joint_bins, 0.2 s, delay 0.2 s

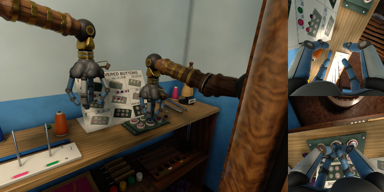R joints -36 1 19 101 0 -102 -30, 527 -103 58, 0 0 -100, 68 73 0, 3, tips 0 -11 180, 12 0 180, 0 11 181, -12 0 181. L joints 55 65 -112 112 -122 81 -44, 552 198 171, 0 0 -100, -32 -95 0, 70, tips 0 45 179, 45 0 179, 0 -45 179, -45 0 179. Torso joints 616. Base. Camera -100 281 392, 84 -45 -29, -46 -89 4

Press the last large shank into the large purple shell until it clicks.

128 128 128 126 128 130 128 0 128 130 127 125 128 126 128 125 126 131 128 126 128 128 128 128 128 128 128 91 128 128 128 128 128 128 128 128 128 128 128 128 128 128 128 128
